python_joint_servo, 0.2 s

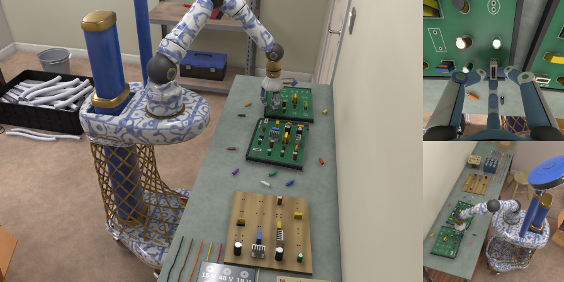R joints -61 46 -40 105 43 42 114, 466 241 52, 5 2 -100, -44 -90 -3, 10, tips 0 -14 146, 12 7 146, -11 5 146. Torso joints 538. Base. Camera 517 -1204 940, -17 78 -61, 98 22 0
arm.servo_j([-1.072, 0.799, -0.706, 1.835, 0.743, 0.737, 1.992])
arm.gripper.move(0.010)
arm.move_thumb(0.000, -0.014, 0.146)
arm.move_index(0.012, 0.007, 0.146)
arm.move_middle(-0.011, 0.005, 0.146)
torso.move(0.538)
base.move(0.000, 0.000, 0.000)

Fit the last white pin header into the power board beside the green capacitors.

arm.servo_j([-1.066, 0.802, -0.701, 1.835, 0.746, 0.732, 1.984])
arm.gripper.move(0.000)
arm.move_thumb(0.000, -0.008, 0.143)
arm.move_index(0.004, 0.002, 0.142)
arm.move_middle(-0.003, 0.001, 0.142)
